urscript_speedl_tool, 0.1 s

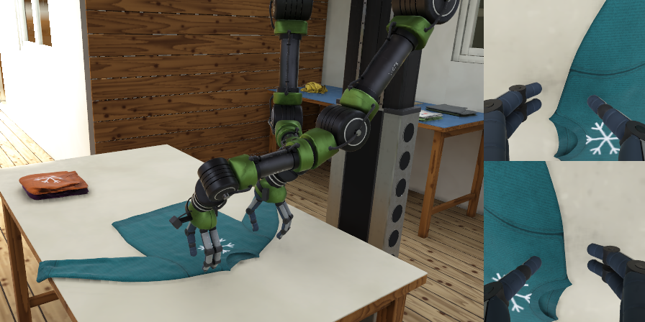R 92 559 1158, 0 100 0, 91 0 -42, 59, tips 0 -39 145, 12 37 146, -12 37 146. L -82 559 989, 0 100 0, -58 0 82, 59, tips 0 39 146, 12 -37 146, -12 -37 146. Base. Camera 609, 1 30 95, 100 -3 0

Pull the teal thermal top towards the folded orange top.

speedl(in_tool([0.000, 0.000, 0.011, 0.00, 0.00, 0.00]), a=5) # right
rq_move(135) # right
set_thumb([0.000, 0.000, 0.000]) # right
set_index([0.000, 0.000, 0.000]) # right
set_middle([0.000, 0.000, 0.000]) # right
speedl(in_tool([-0.004, 0.002, 0.010, 0.00, 0.00, 0.00]), a=5) # left
rq_move(135) # left
set_thumb([0.000, 0.000, 0.000]) # left
set_index([0.000, 0.000, 0.000]) # left
set_middle([0.000, 0.000, 0.000]) # left
set_base([0.000, 0.000, 0.00])
